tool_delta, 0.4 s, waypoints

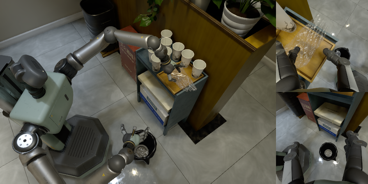R -33 1042 401, 15 59 79, 97 7 -23, 126, tips 0 -75 145, 23 74 147, 0 74 147, -23 74 147. L 230 989 727, 47 86 -19, -46 6 -89, 64, tips 0 12 145, 23 -104 128, 0 -70 147, -23 -104 128. Camera 1859, -1 85 53, 100 1 0

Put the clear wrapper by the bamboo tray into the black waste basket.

R500500500500500500500 L469492572500500500499t500500500i500499499m500500500r500498498
